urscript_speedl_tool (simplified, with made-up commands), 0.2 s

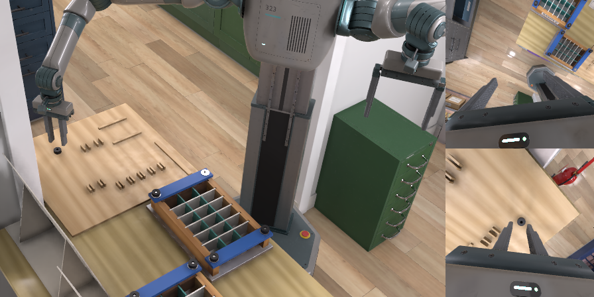R -484 1396 1642, 1 100 0, -96 1 29, 39. L 486 866 1171, 0 100 0, -96 0 28, 128. Base. Camera 2320, 5 65 76, 100 -7 0

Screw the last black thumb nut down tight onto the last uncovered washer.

right: speedl(in_tool([-0.001, 0.007, 0.013, 0.01, -0.04, 0.02]), a=5)
right: rq_move(178)
left: speedl(in_tool([0.000, 0.000, 0.000, 0.00, 0.00, 0.00]), a=5)
left: rq_move(0)
set_base([0.000, 0.000, 0.00])
